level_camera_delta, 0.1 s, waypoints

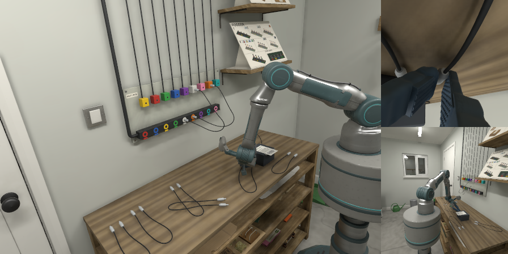R 235 686 1174, 9 65 76, -91 -26 33, 9. Base. Camera 716, -3 35 94, 100 9 0

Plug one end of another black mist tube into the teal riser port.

R498465493499500500491 B500499500
